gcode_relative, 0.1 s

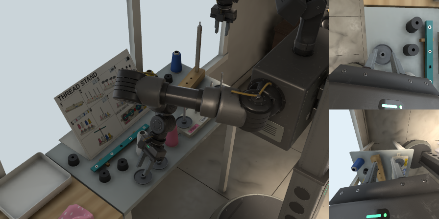R 549 -340 254, 0 0 -100, -99 -17 0, 38. L 408 395 59, 12 45 -88, 96 -27 0, 38. Camera -302 1138 1309, 46 -57 -68, -78 -63 0

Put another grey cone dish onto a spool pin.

T2 G91 G1 X0.2 Y-0.1 Z-9.2
